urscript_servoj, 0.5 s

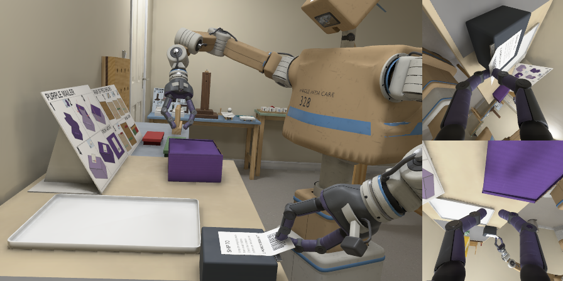R joints 119 41 -114 93 -52 32 -21, 466 -194 174, 9 49 -87, -99 11 -4, 21, tips 0 -19 146, 0 18 146. L joints 102 72 -122 77 -25 45 -96, 476 413 91, 41 -68 -61, 66 -24 71, 0, tips 0 6 146, 0 -6 146. Torso joints 442. Base. Camera 807 856 346, -39 -90 -19, -92 38 6
servoj([2.0746, 0.7090, -1.9971, 1.6221, -0.9056, 0.5524, -0.3740]) # right
rq_move(212) # right
set_thumb([0.000, -0.019, 0.146]) # right
set_index([0.000, 0.018, 0.146]) # right
servoj([1.7722, 1.2608, -2.1298, 1.3514, -0.4421, 0.7844, -1.6775]) # left
rq_move(255) # left
set_thumb([0.000, 0.006, 0.146]) # left
set_index([0.000, -0.006, 0.146]) # left
set_torso([0.442])
set_base([0.000, 0.000, 0.0000])

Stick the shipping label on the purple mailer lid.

servoj([2.0748, 0.7105, -1.9997, 1.6169, -0.9067, 0.5560, -0.3804]) # right
rq_move(211) # right
set_thumb([0.000, -0.020, 0.146]) # right
set_index([0.000, 0.019, 0.146]) # right
servoj([1.9735, 1.1961, -2.0963, 1.3259, -0.6482, 0.8049, -1.6307]) # left
set_thumb([0.000, -0.006, 0.139]) # left
set_index([0.000, 0.010, 0.137]) # left
set_base([0.000, 0.000, 0.0005])
